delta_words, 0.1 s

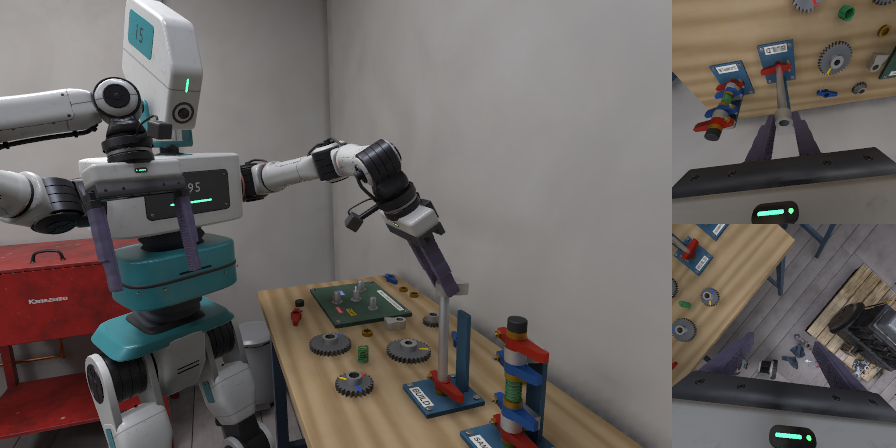R -275 188 608, 18 97 -16, -67 0 -75, 110. L 190 264 729, 48 87 14, -28 0 96, 31. Base. Camera 491, -1 20 98, 100 3 0

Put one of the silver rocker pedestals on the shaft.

R right 0 L down 22 close 31 B500500500
